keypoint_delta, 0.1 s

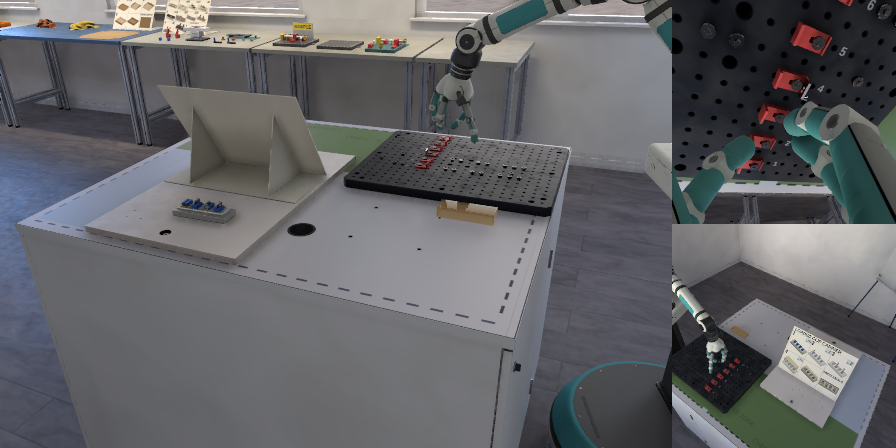R 293 522 1633, -22 96 17, -54 -26 80, 150, tips 0 -118 127, 13 -4 147, 8 11 147, -69 95 129, -29 -10 146. Base. Camera 624, -2 45 89, 100 4 0

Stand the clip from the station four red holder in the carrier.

R478514508557493514476516460t500500500i500500500m500500500r500500499l500500500 B500500500
